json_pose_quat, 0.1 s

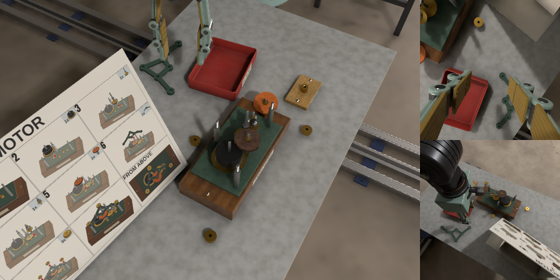R 724 158 171, 0 -1 -100, 36 -93 1, 70. Camera 1309 573 834, -50 -30 -81, -51 86 0
{"arm": {"position": [0.724, 0.158, 0.171], "rotation": [0.005, 0.983, 0.183, 0.000], "gripper": 0.070}}

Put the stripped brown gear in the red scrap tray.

{"arm": {"position": [0.745, 0.207, 0.192], "rotation": [0.000, 0.987, 0.161, 0.000]}}
